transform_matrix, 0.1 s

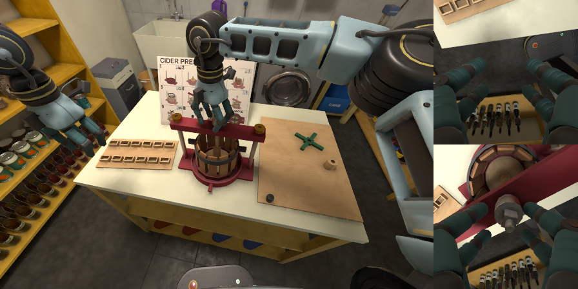R 500 -17 1090, -1 -2 -100, -71 -71 2, 39, tips 19 -27 131, 19 28 132, -19 27 131, -19 -27 131. L 421 300 1105, 0 0 -100, -40 -91 0, 43, tips 19 30 131, 19 -30 131, -19 -29 131, -19 29 131. Base. Head -4 50. Camera 131 -4 1421, 64 -5 -77, -7 -100 0
right matrix: 0.708 -0.706 -0.006 0.500 -0.706 -0.708 -0.016 -0.017 0.007 0.016 -1.000 1.090; gripper: 0.039; thumb: 0.019 -0.027 0.131; index: 0.019 0.028 0.132; middle: -0.019 0.027 0.131; ring: -0.019 -0.027 0.131
left matrix: 0.914 -0.405 -0.005 0.421 -0.405 -0.914 -0.003 0.300 -0.003 0.005 -1.000 1.105; gripper: 0.043; thumb: 0.019 0.030 0.131; index: 0.019 -0.030 0.131; middle: -0.019 -0.029 0.131; ring: -0.019 0.029 0.131
base: 0.000 0.000 0.000
head: -0.070 0.869

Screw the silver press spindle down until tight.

right matrix: 0.992 -0.129 0.000 0.494 -0.129 -0.991 -0.019 -0.026 0.002 0.019 -1.000 1.091; index: 0.019 0.027 0.132; ring: -0.019 -0.026 0.131
left matrix: 0.914 -0.405 -0.004 0.421 -0.405 -0.914 -0.002 0.300 -0.003 0.004 -1.000 1.105
